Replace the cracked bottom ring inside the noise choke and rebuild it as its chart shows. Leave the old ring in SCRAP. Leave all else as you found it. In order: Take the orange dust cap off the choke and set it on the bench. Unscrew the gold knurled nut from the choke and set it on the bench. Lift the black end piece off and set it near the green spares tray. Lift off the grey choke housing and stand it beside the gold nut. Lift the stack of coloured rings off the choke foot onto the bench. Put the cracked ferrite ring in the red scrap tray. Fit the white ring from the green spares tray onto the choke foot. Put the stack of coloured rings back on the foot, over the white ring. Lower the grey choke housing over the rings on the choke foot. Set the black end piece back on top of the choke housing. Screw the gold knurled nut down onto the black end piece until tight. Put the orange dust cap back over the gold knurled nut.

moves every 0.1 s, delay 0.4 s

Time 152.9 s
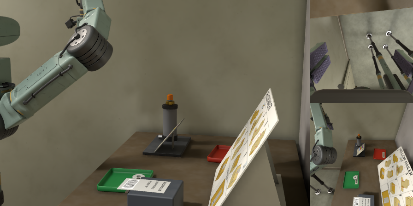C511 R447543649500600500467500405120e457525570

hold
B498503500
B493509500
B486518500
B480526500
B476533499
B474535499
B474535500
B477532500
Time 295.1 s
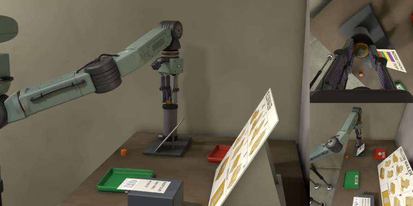C511 R515579684501600500567500426030e460549618

R500500500500555500500
R500500500500556500500
R500500500500556500500
R500500500500556500500
R500500500500555499500
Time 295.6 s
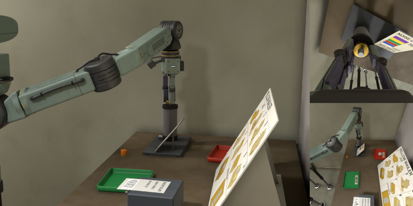C511 R514579684500600500509500400030e460548618

R500500500500556499500
R500500501500557500500
R501500500500556500500
R501500500500555499500
R501500500500555499500
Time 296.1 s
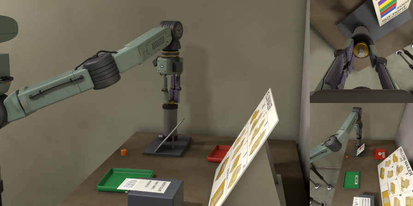C511 R514579684500600500419500442030e459546618

R501500500500556499500
R501500500500556499500
R501500500500556499500e499499499
R501500500500556499500
R501500499500556500500
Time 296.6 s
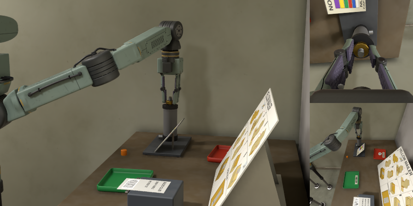C511 R514580684500600500409500541030e459544618

R501500499500556500500
R501500499500557500500
R500500499500555500500
R500500499500556500500
R500500499500556500500
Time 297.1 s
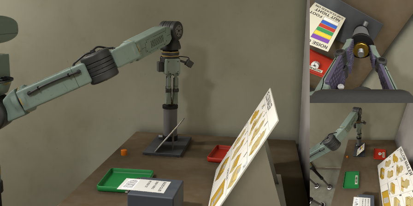C511 R514580684500600500490500599030e458542617

R500500499500556500500
R500500499500556500500
R500500499500555500500
R500500499500555500500
R499500499500551500511
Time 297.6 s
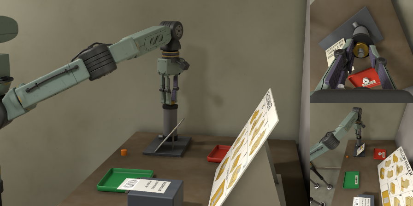C511 R515580684500600500581500559030e456539618

R499500500499533500500
R499500500500512500500
R500500500500502500500
R501500499500496500500
R500500500500476500500
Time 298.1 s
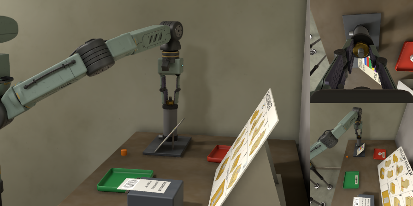C511 R515580684500600500594500466032e455536618

R500500500500456500500
R500500500500447500500
R500500500500445500500
R500500501500444500500
R500501500499445500500
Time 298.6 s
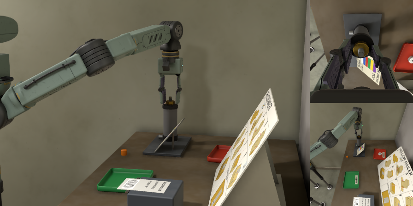C511 R514580684500600500599500485041e455536618

R500501500499444500500
R500500500500444500500
R500500500500444500500
R500500500500445500500
R500500500500444500500
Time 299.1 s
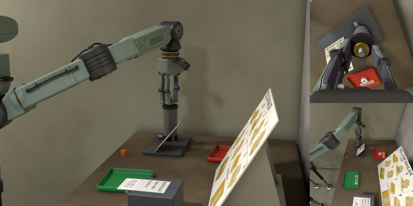C511 R515580684500600499564500577041e457539618

R500500500500444500500
R500500500500444500500
R500500500500445500500
R500500500499444500500
R500500500499444500500
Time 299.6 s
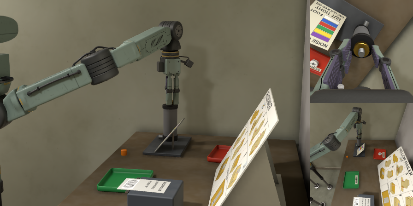C511 R515580684500600500465500594041e458542617

R500500500500445500500
R500500500500444501500
R500500500500445500500
R500500501500445500500
R500500500500445500500
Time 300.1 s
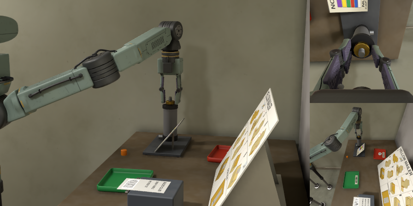C511 R515580684501600500401501517041e459545618

R499500500500444500500
R500500500499445500500
R500500500499445500500
R500500500500444500500
R500500500500444500500
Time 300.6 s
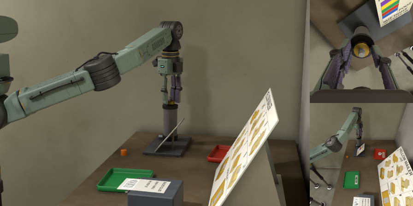C511 R514580684500600500436500423041e460547618

R500500500500444500500
R500500500500449500500
R500500500500467500500
hold
hold
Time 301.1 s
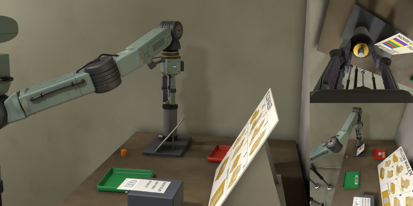C511 R514580684500600500534500406041e460549618

R500500500500500500480
hold
hold
hold
hold
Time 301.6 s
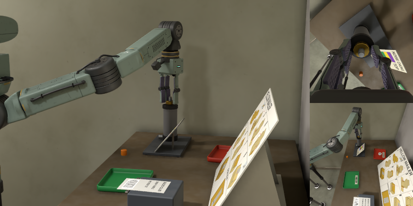C511 R514580684500600500568500426041e461549618

hold
hold
hold
hold
hold
